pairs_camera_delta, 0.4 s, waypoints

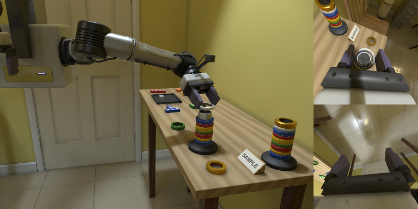R -468 -100 693, -1 95 31, -100 0 -3, 94. L 161 -11 774, 36 77 -52, -89 13 -43, 56. Base. Camera 394, 1 -95 -31

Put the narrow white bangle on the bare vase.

R: position x=+0 y=+0 z=+0 | L: position x=+0 y=+16 z=+3 rotation rx=+0.0 ry=-0.9 rz=-0.3 grip=-6 | base forward=+0 left=+0 turn_left=+0.0
